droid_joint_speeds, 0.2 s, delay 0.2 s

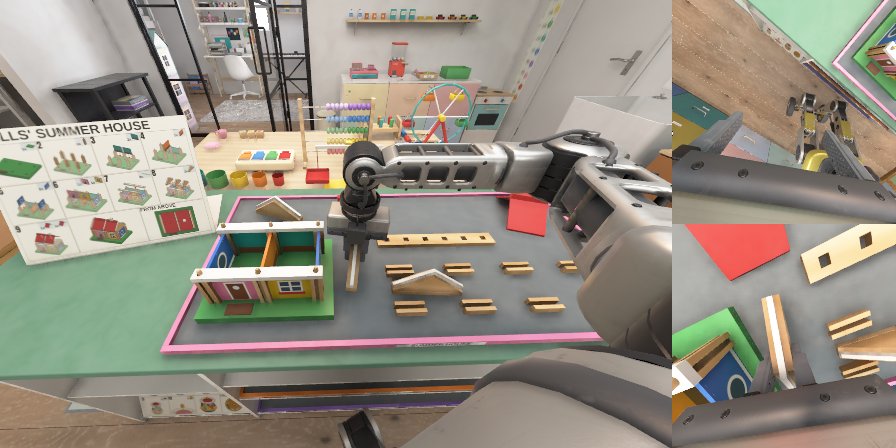R joints 80 55 -87 117 -97 89 -84, 388 -208 61, 0 0 -100, -56 -83 0, 21. L joints 20 115 18 125 -47 105 -140, 243 322 318, 0 0 -100, 0 -100 0, 110. Torso joints 356. Base. Head -25 42. Camera 116 -35 436, 67 -31 -67, -42 -91 0

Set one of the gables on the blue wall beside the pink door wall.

[0.08, 0.00, 0.07, 0.00, 0.10, 0.10, 0.00, 1.00, 0.00, 0.00, 0.00, 0.00, 0.00, 0.00, 0.00, 0.00, 0.000, 0.000, 0.000, 0.00, 0.00, 0.00]
